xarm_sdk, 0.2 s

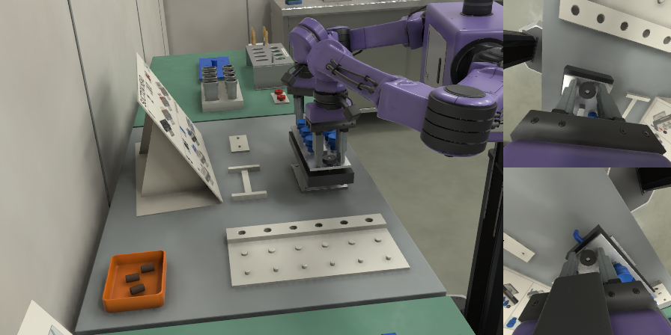R 424 5 106, 0 0 -100, -94 35 0, 39. L 376 220 106, 0 0 -100, 96 27 0, 39. Base. Camera 404 1249 595, 12 -89 -44, -99 -11 -5
right.set_servo_cartesian([423.7, 4.8, 106.4, 179.9, -0.1, -110.7])
right.set_gripper_position(349)
left.set_servo_cartesian([376.3, 219.9, 105.7, 179.9, 0.1, 105.9])
left.set_gripper_position(350)
base.move(0.0, 0.0, 0.0)

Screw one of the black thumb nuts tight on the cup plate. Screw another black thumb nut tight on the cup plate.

right.set_servo_cartesian([424.0, 4.8, 105.9, 179.9, -0.1, -92.9])
left.set_servo_cartesian([376.2, 220.2, 105.6, 180.0, 0.1, 123.8])
